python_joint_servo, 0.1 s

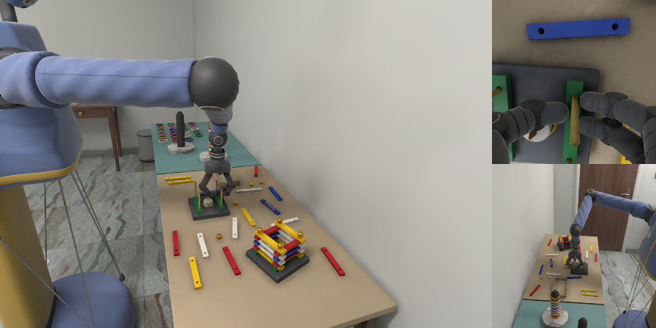R joints 96 37 -115 112 -68 -3 167, 678 -177 40, 0 0 -100, 100 -7 0, 11, tips 0 -18 159, 15 16 160, -15 15 160. Torso joints 683. Base. Camera 355 -1170 644, 38 84 -40, 92 -39 5
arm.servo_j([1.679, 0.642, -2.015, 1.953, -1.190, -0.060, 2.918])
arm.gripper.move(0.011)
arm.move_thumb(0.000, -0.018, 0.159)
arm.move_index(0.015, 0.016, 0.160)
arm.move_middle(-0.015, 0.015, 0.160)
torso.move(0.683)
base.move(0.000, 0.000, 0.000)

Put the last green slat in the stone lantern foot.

arm.servo_j([1.668, 0.643, -2.017, 1.952, -1.181, -0.074, 2.916])
arm.gripper.move(0.000)
arm.move_thumb(0.000, -0.012, 0.156)
arm.move_index(0.015, 0.013, 0.159)
arm.move_middle(-0.015, 0.008, 0.156)
